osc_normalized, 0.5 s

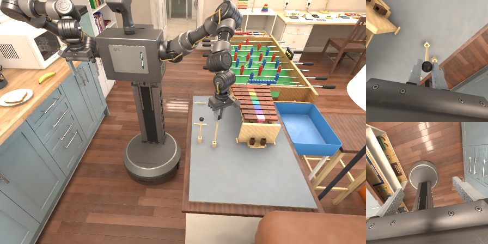R 358 -146 381, 0 0 -100, 0 -100 0, 110. L 438 529 226, 0 0 -100, 55 -84 0, 22. Base. Camera 1196 444 866, -74 -9 -67, -12 99 0

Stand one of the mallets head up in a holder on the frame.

[0.000, 0.000, 0.000, 0.000, 0.000, 0.000, -1.00, -0.077, 0.566, 0.139, 0.006, 0.004, -0.288, 0.71, 0.000, 0.000, 0.000]
